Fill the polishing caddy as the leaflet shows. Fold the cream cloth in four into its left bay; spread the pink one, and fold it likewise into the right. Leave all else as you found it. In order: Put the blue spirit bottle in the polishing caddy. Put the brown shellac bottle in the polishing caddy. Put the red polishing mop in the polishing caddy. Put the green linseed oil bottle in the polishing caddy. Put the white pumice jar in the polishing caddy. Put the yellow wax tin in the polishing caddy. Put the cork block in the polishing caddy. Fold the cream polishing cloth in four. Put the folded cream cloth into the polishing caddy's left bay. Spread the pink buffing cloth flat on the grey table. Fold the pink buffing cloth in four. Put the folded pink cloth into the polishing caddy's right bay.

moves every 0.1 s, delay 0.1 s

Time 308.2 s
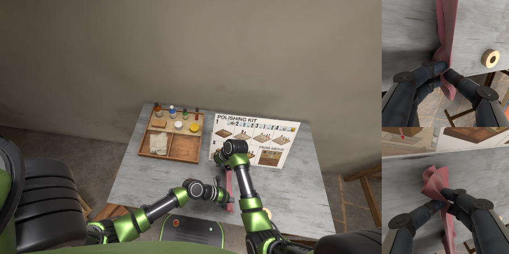C558 R545719321534594495593466488000t500492644i512502646m488503646e554655236 L539720280543590494589457488000t500505645i512494646m488494647e430653241

R466525505500500493500 L466527502500500497500
R466525505500500493500 L466527502500500497500
R466526505500500493500 L467527502499500497500
R466525505500500493500t500530480 L468526502499500497500
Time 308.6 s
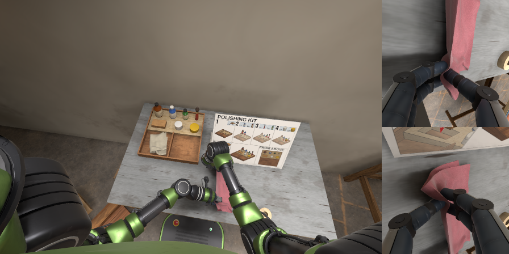C558 R534729323542590494590457488000t500492644i512502646m488503646e552654242 L527729282546589494588454488000t500505645i512495646m488494647e428652235

R470522505500500494500 L471524501499500497500
R475518504500500495500 L476520500
R484511503 L484513499500500498500
hold
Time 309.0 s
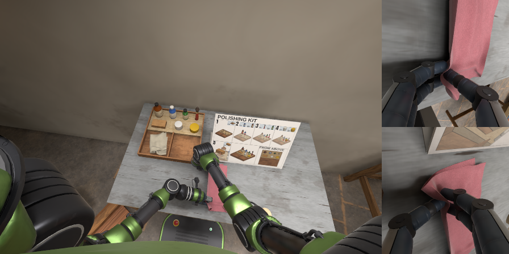C558 R524737324550587493586450489000t500492644i512502646m488503646e547653251 L518737283549587493586450488000t500505645i512495646m488494647e430651231

hold
hold
hold
hold
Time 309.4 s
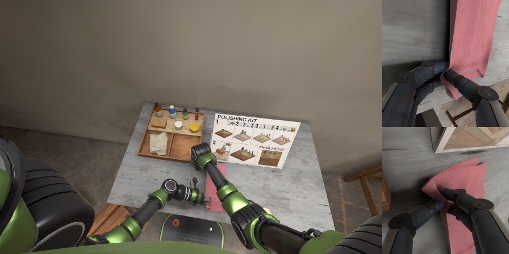C558 R523737324550586493586450489000t500492644i512502646m488503646e546652253 L517737283550586494586450488000t500505645i512495646m488494647e431651230

R500498501t500527483i500478487m500480488 L500499498t500471480i500522487m500523486
R500497501t500512492i500494494m500495495 Lt500488491i500508494m500509494
R500496501t500493499i500512499m500512500 L500498497t500509499i500491500m500491499
R500496500t500486501i500519500m500518501 L500497497t500517501i500485501m500485500
R500496500t500483503i500520502m500519502 L500496498t500519502i500483502m500483501
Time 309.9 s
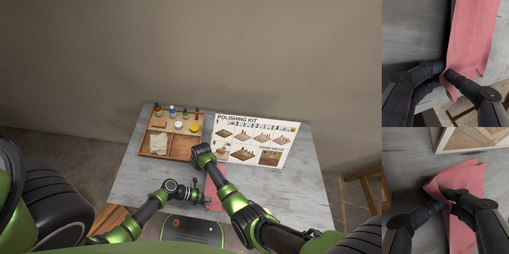C558 R523737325550587493586450489000t500491643i512506645m488508645e546652252 L517737283550586493586450488000t500508643i512491645m488492645e431651230

R499494499t500489502i500513501m500512501 L499494499t500513501i500489501m500488501
R496485499t500496501i500505501m500504501 L495485500t500504500i500496500m500496500
R494474499 L492474500500502501500
R501464496501502501500t500501500i500499500m500499500 L491466501503509502500i500501500m500501500
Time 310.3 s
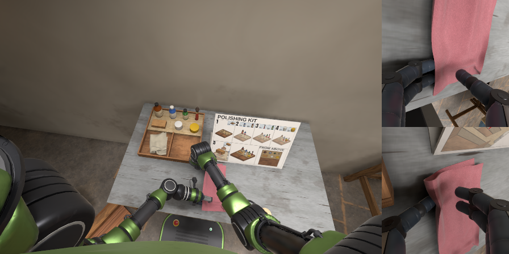C558 R522733325549587494586450489028t500477646i512522646m488522647e546652252 L516734283550586493586450488028t500523645i512478647m488478646e430651228

R513460490503505502500t500496500i500504500m500504500 L491466500506517505500t500505500i500495500m500495500
R533463483505509503500t500487500i500513500m500513500 L495473501509525507500t500506500i500494500m500494500
R550470477506512504500 L499482501511531509500i500494500
R560475474506513505500 L504490503512535509500
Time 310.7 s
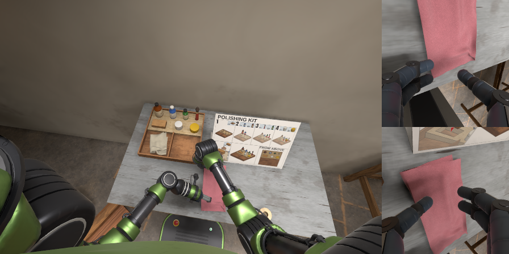C558 R528720322546588494586453481041t500470646i512528647m488528647e550654244 L513723283543590490583456466036t500527645i512474647m488474646e431650226

R563476472506513505500 L507494506512536510500t500504500i500496500m500496500
R564476473505513505500 L512499511512536510500t500508500i500492500m500492500
R563477474505514505500 L517503516512536510500t500507500i500493500
R564477475503514505500 L520505520512536509500
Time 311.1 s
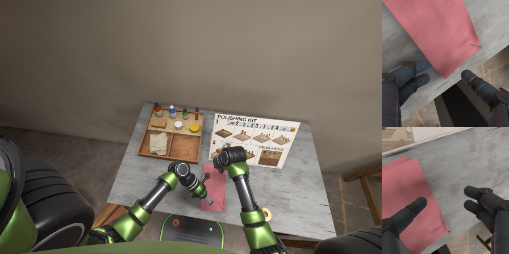C558 R552711312537593493585463462053t500464646i512535647m488535647e556654223 L516722287525596490560476424050t500534645i512467647m488467646e438654241

R564477476502514505500 L522506522512536509500
R565477476502513507500 L522506523512536510500
R566477476502513508500 L523507522512536510500
R567477474504513508500 L522506521512535509500
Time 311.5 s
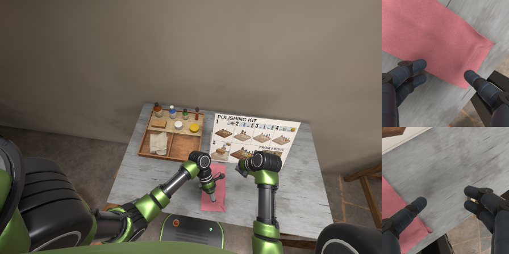C558 R572704304529595491581471449053t500464646i512535647m488535647e552653217 L522724294512599495528492404054t500536645i512465647m488465646e448655253

R566477472506514507500 L520506519511532508500
R565477469508514505500 L515504515508525507500
R563477468510514504500 L510503510506518505500
R560477468511514502500 L505501505
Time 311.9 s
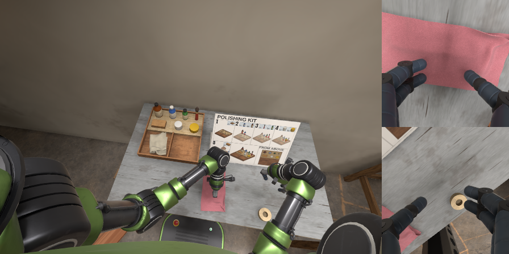C558 R594696295518598495574483434053t500464646i512535647m488535647e544653219 L528726301503600504492505400054t500536645i512465647m488465646e461653263

R555479469511513501500 L501500501502504501500
R543483474510511500500 L500499500
R531487480508508499500
R517492487
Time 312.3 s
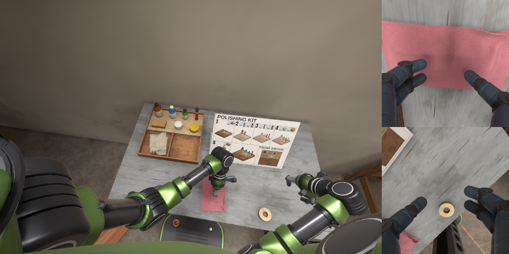C558 R612689285516599506563495423053t500464646i512535647m488535647e542654225 L530727302502600507486507401054t500536645i512465647m488465646e464652265

R508496494502502499500
hold
hold
hold
hold
